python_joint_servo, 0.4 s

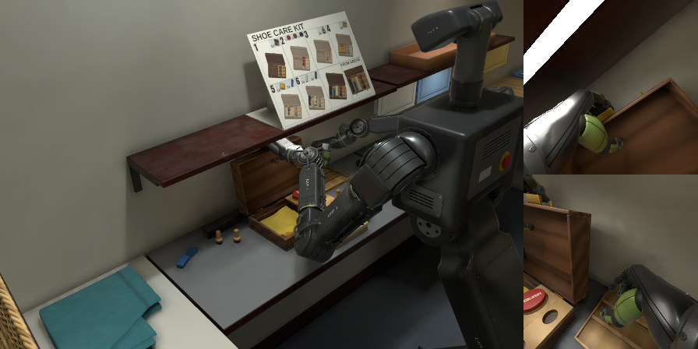R joints 58 36 -73 66 96 -26 6, 629 -123 80, 0 56 -83, 97 21 14, 22, tips 15 21 124, 15 73 125, 7 44 74, -10 40 66, -22 39 60. L joints 31 14 -41 97 -34 -51 59, 637 73 212, 76 -1 -65, -65 0 -76, 51, tips 15 -14 124, 21 -80 125, 4 -79 125, -13 -80 122, -27 -82 109. Torso joints 472. Base. Camera -476 974 913, 69 -54 -48, -64 -77 -6
right.servo_j([1.009, 0.621, -1.272, 1.159, 1.671, -0.458, 0.112])
right.gripper.move(0.022)
right.move_thumb(0.015, 0.021, 0.124)
right.move_index(0.015, 0.073, 0.125)
right.move_middle(0.007, 0.044, 0.074)
right.move_ring(-0.010, 0.040, 0.066)
right.move_little(-0.022, 0.039, 0.060)
left.servo_j([0.548, 0.241, -0.721, 1.698, -0.599, -0.885, 1.035])
left.gripper.move(0.051)
left.move_thumb(0.015, -0.014, 0.124)
left.move_index(0.021, -0.080, 0.125)
left.move_middle(0.004, -0.079, 0.125)
left.move_ring(-0.013, -0.080, 0.122)
left.move_little(-0.027, -0.082, 0.109)
torso.move(0.472)
base.move(0.000, 0.000, 0.000)

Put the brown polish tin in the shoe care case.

right.move_thumb(0.015, 0.022, 0.124)
right.move_index(0.015, 0.073, 0.126)
right.move_middle(0.006, 0.044, 0.074)
right.move_little(-0.021, 0.039, 0.060)
left.servo_j([0.500, 0.258, -0.722, 1.781, -0.626, -0.911, 1.028])
left.gripper.move(0.050)
left.move_thumb(0.015, -0.014, 0.125)
left.move_index(0.021, -0.079, 0.125)
left.move_little(-0.027, -0.083, 0.109)
